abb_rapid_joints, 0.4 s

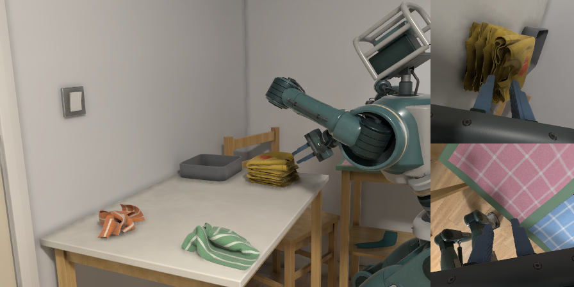R joints 111 106 -86 130 -78 113 -134, 242 -430 914, -1 0 -100, -34 -94 0, 29. L joints 113 -1 -110 123 -125 99 43, 405 -19 886, 84 10 -54, 54 6 84, 25. Torso joints 251. Base. Camera -356 1341 1237, 64 -75 -19, -76 -65 -4
T_ROB_R: MoveAbsJ [111.5,106.0,-85.9,129.7,-77.9,113.1,-134.1], vmax, fine, tool0;
T_ROB_R: g_MoveTo 29.0;
T_ROB_L: MoveAbsJ [113.3,-1.3,-110.1,123.5,-124.6,98.8,43.0], vmax, fine, tool0;
T_ROB_L: g_MoveTo 24.9;
Set_torso [250.8];
Set_base [0.0,0.0,0.0];

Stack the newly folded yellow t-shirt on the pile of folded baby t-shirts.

T_ROB_R: MoveAbsJ [111.6,105.9,-85.7,129.7,-77.8,113.3,-134.1], vmax, fine, tool0;
T_ROB_L: MoveAbsJ [115.3,-0.6,-107.0,124.0,-120.1,98.3,41.7], vmax, fine, tool0;
Set_torso [249.5];
Set_base [0.2,0.3,0.0];
